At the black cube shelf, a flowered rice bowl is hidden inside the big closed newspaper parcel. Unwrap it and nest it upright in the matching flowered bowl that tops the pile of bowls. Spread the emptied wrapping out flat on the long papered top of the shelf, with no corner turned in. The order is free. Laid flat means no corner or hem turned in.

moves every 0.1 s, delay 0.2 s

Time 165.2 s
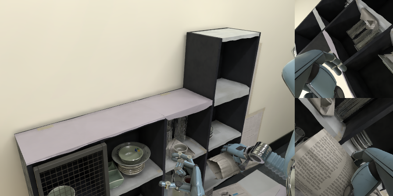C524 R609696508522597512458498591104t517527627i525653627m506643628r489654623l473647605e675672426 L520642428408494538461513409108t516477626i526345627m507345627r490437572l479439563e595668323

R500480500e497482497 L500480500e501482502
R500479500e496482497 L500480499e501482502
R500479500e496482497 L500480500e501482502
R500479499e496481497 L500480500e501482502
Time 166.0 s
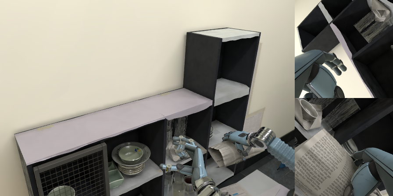C524 R609679508522597512458498591104t517527627i525653627m506643628r489654623l473647605e672656423 L520625428408494538461513409108t516477626i526345627m507345627r490437572l479439563e596652325

R500479500e496481497 L500480500e501481502
R500480500e496481497 L500481500e502481501
R500480500e496481497 L500481500e502481501
R500480499e496481497 L500481499e502481501
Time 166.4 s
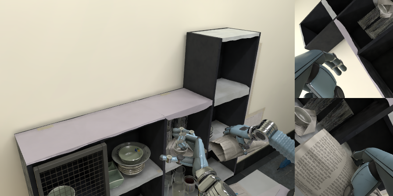C524 R609670508522597512458498591104t517527627i525653627m506643628r489654623l473647605e671647422 L520616428408495538462514409108t516477626i526345627m507345627r490437572l479439563e596644326

R500481499499500499500e496481497 L500481499e502481502
R501483499e496480496 L500483500e502481502
R500485500500500500500e497480494 L500486500e503480501
R500489500e497485494 L500490500e502485500
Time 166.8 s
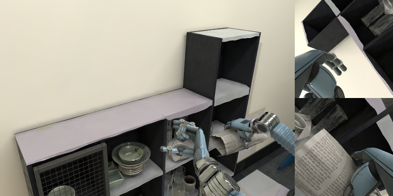C524 R609661508523597512458499591104t517527627i525653627m506643628r489654623l473647605e669639420 L520607428408495538461514409108t516477626i526345627m507345627r490437572l479439563e597636327

R500494500e496493495 L500495500e501493501
Re497499497
R500499500
hold
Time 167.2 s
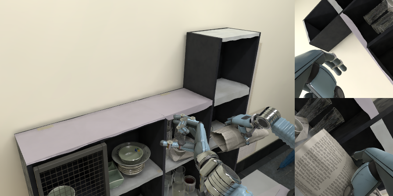C524 R609657508523597511458499591104t517527627i525653627m506643628r489654623l473647605e667633418 L520603428408495538461514409108t516477626i526345627m507345627r490437572l479439563e598630327

hold
hold
R490487494e499501509 Lt500498500i500502500m500502500
R479475488501500501500e497502520 Lt500492502i500512500m500512500
R471467485e492502530 Lt500490502i500512500
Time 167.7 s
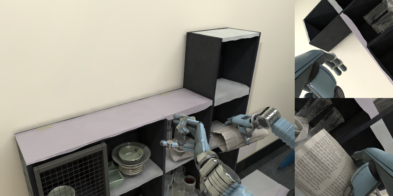C524 R609657508523597511458499591104t517527627i525653627m506643628r489654623l473647605e667633418 L520603428408495538461514409108t516477626i526345627m507345627r490437572l479439563e598630327

R467464483501500501500e486501537 Lt500490500i500512500m500512500
R465462482501500501500e479499542 Lt500488500i500512500m500512500
R466461482501499501500e472497546 Lt500490500i500512500m500512500
R466461482501499501500e463495538 Lt500494500i500512500m500512500
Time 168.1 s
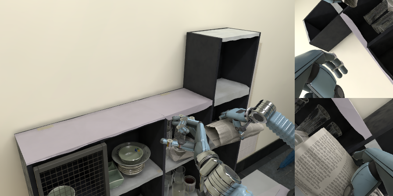C524 R598644502522597513458497591104t517527627i525653627m506643628r489654623l473647605e664633429 L520603428408495538462514409093t516467628i526358627m506358627r490437572l479439563e598630327

R466461482501500501500e453493523 Lt500496498i500512500m500512500
R465461481501500501500e447490509 Lt500496499i500512500m500512500
R465462482501500500500e446488499 Lt500492500i500505500m500505500
R464464486501499500500 Lt500488500i500505500m500505500
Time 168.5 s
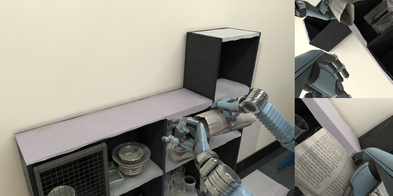C524 R583628494520597515458494591104t517527627i525653627m506643628r489654623l473646605e649631444 L520603428408495538462514409068t516458628i526375627m506374627r490437572l479439563e598630327

R463467492501498501500 Lt500489500
R464476506501497501500 Lt500488499i500502500
R465485519501496501500e475484515 Lt500499500i500502500m500502500r500500499
R468493528501496501500e485486522 Lt500493500i499506499m500506499r500500497l501500497
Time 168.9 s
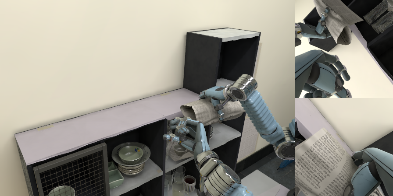C524 R567613488519597517457493590104t517527627i525653627m506643628r489654623l473646605e626625445 L520603428408495538462514409048t516447628i526383627m506382627r490437572l479439563e598630327

R471498532501496502500e491488522 Lt500497500i500501500m500501500r500500499l501500500
R472500533501495502500 Lt500491499i500503499m500503499r500500498l501500498
R472500533501495501500 Lt500499499i500496500m500497500r500500502l501500501
R471500533501495501500e494485523
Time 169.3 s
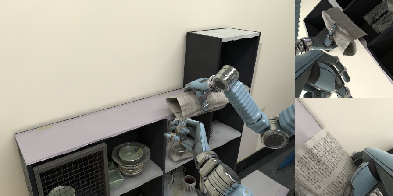C524 R552609499518597519452492588104t517527627i525653627m506643628r489654623l473646605e618618453 L520603428408495538462514409036t516440628i525387627m506386627r491437570l479439561e598630327

R471500533501495502500e499481535 Li500497501
R473500532501493502500i500495502e501480535
R474500527501491502500e501484524
R480499513501487503500
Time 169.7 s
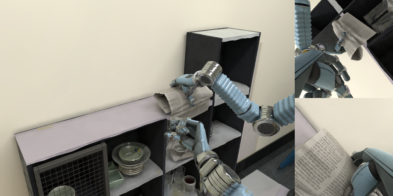C524 R539609513516596521446491584104t517527627i525653627m506643628r489654623l473646605e614610464 L520603428408495538462514409037t516437627i525383627m506384627r491437572l480439562e598630327

R487498499501483503500
R492499492501482503500
R493499489501482503500
R494499488501482503500
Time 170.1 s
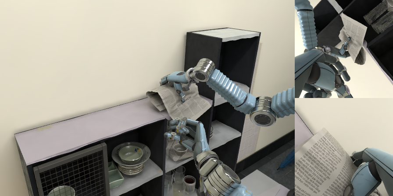C524 R530609519510597524431489572104t517527627i525653628m506643628r489654623l473646605e616606471 L520603428408495538461514409037t516437627i525383628m506384627r491437572l480439562e598630327

R494498488501482503500
R494497489501483503500
R494496488500483502500
R494494489500482502500m500493500
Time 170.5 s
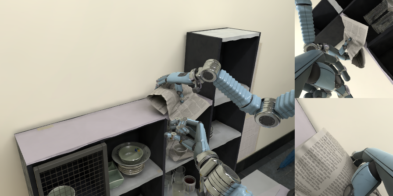C524 R526608514499596527415485550104t517527627i525652628m506643628r489654623l473646605e622609473 L520603428408495538461514409037t516437627i525383628m506384627r491437572l480439562e598630327

R493492489500482503500
R493491490500482503500
R492489491500482503500
R492488491499483503500
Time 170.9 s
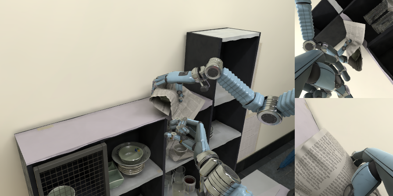C524 R522606509489596526405482525104t517527627i525652628m506643628r489654623l473646605e626608477 L520603428408495538461514409037t516437627i525383628m506384627r491437572l480439562e598630327

R493487491499483503500
R493488491499483503500
R492488491499483503500t500506501
R493489492499485502500
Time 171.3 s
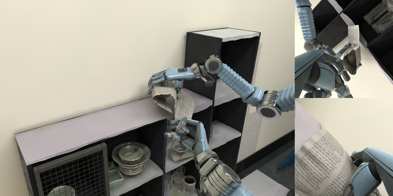C524 R518601505479595521402478499104t517527627i525652628m506643628r489654623l473646606e627603482 L520603428408495538461514409037t516437627i525383628m506384627r491437572l480439562e598630327

R495491494500488502500
R497495496500493502500t499506501
hold
Rm500493500
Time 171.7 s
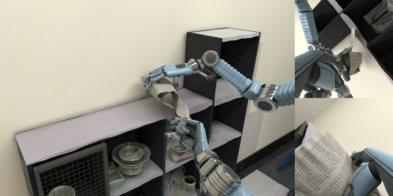C524 R515597501471595515406475477103t517528627i525652628m506643628r489654623l473646606e624598486 L520603428408495538461514409037t516437627i525383628m506384627r491437572l480439562e598630327

R501499500l500498501
hold
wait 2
L501499500500500499500
L501496502504501495500
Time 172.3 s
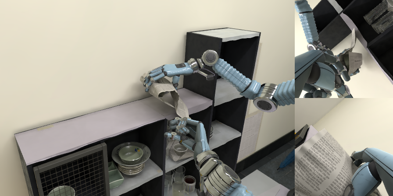C524 R515597501470594514407474475103t516528627i525652628m506643628r489654623l472646606e624598486 L520603428408495538461514409037t516437627i525383628m506384627r491437572l480439562e598630327

L503491506511502488500e497501503
L504485511518504479500e494501504
L505480514525507470500e492502507
L504477516530509461500e491502510
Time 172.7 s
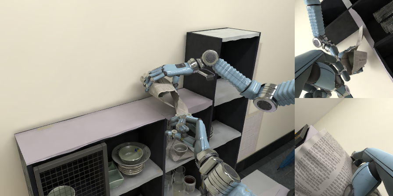C524 R515597501470594514407474475103t516528627i525652628m506643628r489654623l472646606e624598486 L521601430408503540462529412037t516437627i525383628m506384627r491437572l480439562e597630328

L502477516534512452500e490502511
L499479516537515445500e489502513
L496485517538517440500e489502515
L494493519538518436500
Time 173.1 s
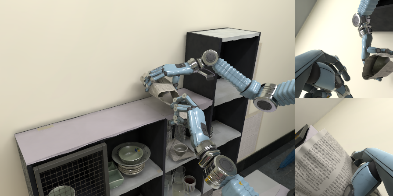C524 R515597501470594514407474475103t516528627i525652628m506643628r489654623l472646606e624598486 L523593438429534562489582444037t516437627i525383628m506384627r491437572l480439562e593631331

L493503521535518434500
L494513523532517435500
L496521525527515438500e491501515
L501526526523513442500e488500512
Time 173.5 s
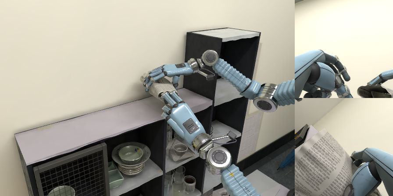C524 R515597501470594514407474475103t516528627i525652628m506643628r489654623l472646606e624598486 L523591448488531594565574484037t516437627i525383628m506384627r491437572l480439562e588631338

L505529524517510448500e490499510
L508527521512508457500e492499509
L509522516508506467500e493499506
L506516510504504478500e495499503
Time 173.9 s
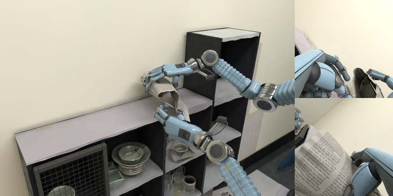C524 R515597501470594514407474475103t516528627i525652628m506643628r489654623l472646606e624598486 L525601460519495598598505482037t516437627i525383628m506384627r491437572l480439562e584631344

L504508505502502489500e496499502
Le497499500
L500500500
hold
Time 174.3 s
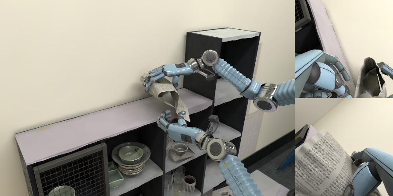C524 R515597501470594514407474475103t516528627i525652628m506643628r489654623l472646606e624598486 L528607464520482596595478476037t516437627i525383628m506384627r491437572l480439562e582631346

hold
L501497502502499493500
L501495505504497486500
L501493506505497485500
L501493506506497485500
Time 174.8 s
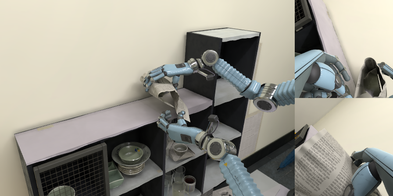C524 R515597501470594514407474475103t516528627i525652628m506643628r489654623l472646606e624598486 L528606464519481596594475477037t516437627i525383628m506384627r491437572l480439562e582631347

L500494507506496484500
L499494509505497486500
L497495512503498491500
L494498514
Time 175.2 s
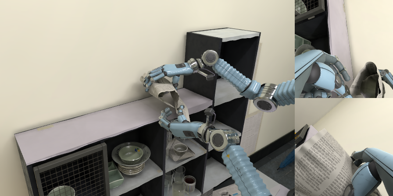C524 R515597501470594514407474475103t516528627i525652628m506643628r489654623l472646606e624598486 L527603467508470595587455478037t516437627i525383628m506384627r491437572l480439562e588632356

L493500515
L493500514500500500500e491497512
L493499514e491496512
L494499512e493496511
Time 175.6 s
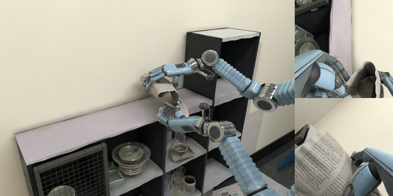C524 R515597501470594514407474475103t516528627i525652628m506643628r489654623l472646606e624598486 L525602473504467594583448479037t516437627i525383628m506384627r491437572l480439562e587631364

L497499507
L499500502
hold
hold
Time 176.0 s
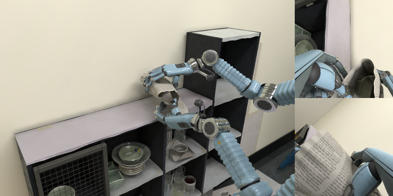C524 R515597501470594514407474475103t516528627i525652628m506643628r489654623l472646606e624598486 L522602478504467594583448478037t516437627i525383628m506384627r491437572l480439562e584630368

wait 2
Lt500495500i500505500m500505501
hold
Lt500495499i500505499m500505500
Lt500496501i500505500m500505500
Lt500494500i500505500m500505500
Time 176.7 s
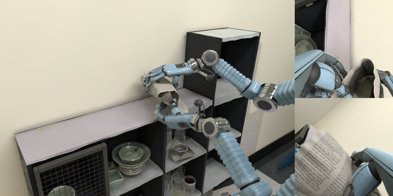C524 R515597501470594514407474475103t516528627i525652628m506643628r489654623l472646606e624598486 L522602478504467594583448479030t516434627i525387628m506387627r491437572l480439562e584630368

Li500505500m500505500
Lt500497499i500505500m500505500
Li500505500m500505500
Li500505500m500505500
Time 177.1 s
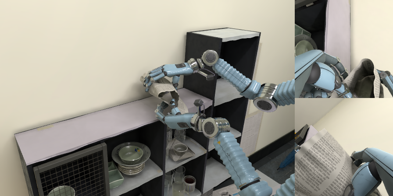C524 R515597501470594514407474475103t516528627i525652628m506643628r489654623l472646606e624598486 L522602478504467594583448479018t516428627i525393627m506393627r491437572l480439562e584630368

Lt500500499i500505500m501505500
Lt500495499i500505500m501505500
Li500505500m500505500
Li500505500m500505500
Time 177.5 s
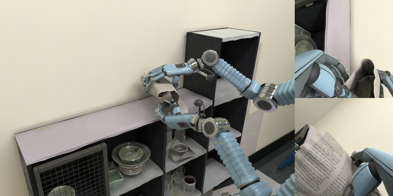C524 R515597501470594514407474475103t516528627i525652628m506643628r489654623l472646606e624598486 L522602478504467594583448479009t517425626i525400627m507400627r491437572l480439562e584630368

Lt500499500i500505500m500505500
Lt500505500i500505500m500505500
Lt500502501i500505500m500504500
hold
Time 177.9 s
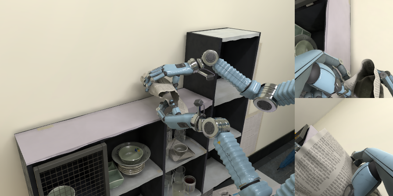C524 R515597501470594514407474475103t516528627i525652628m506643628r489654623l472646606e624598486 L522602478504467594583448479000t517421626i526406627m507406627r491437572l480439562e584630368

Lt500497500
Lt500500499
Lt500492498
hold
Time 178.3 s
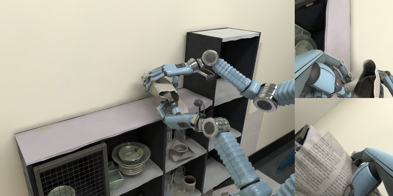C524 R515597501470594514407474475103t516528627i525652628m506643628r489654623l472646606e624598486 L522602478504467594583448479000t517423627i526410628m507410628r491437572l480439562e584630368

Lt500496499
Lt501488496i498506498m499506498r500500498l500500499
Lt501481492i496510496m498510495r500501496l501500496
Lt502475489i495513495m498513494
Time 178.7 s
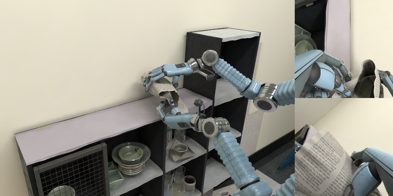C524 R515597501470594514407474475103t516528627i525652628m506643628r489654623l472646606e624598486 L522602478504467594583448479000t516421626i526409628m507409628r491437572l480439562e584630368

Lr500500496l501500496
Lr500500496l501500497
Li497514495r499500496l501500497
Lr499500496l500500497
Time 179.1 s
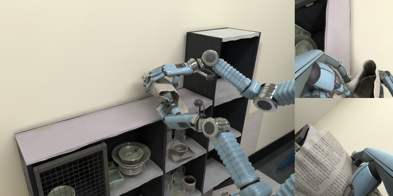C524 R515597501470594514407474475103t516528627i525652628m506643628r489654623l472646606e624598486 L522602478504467594583448479000t515419626i524408627m506411627r491438567l480439558e584630368

Lr499500496l500500497
Lr500500496l500500497
Lr500499497l500499497
hold
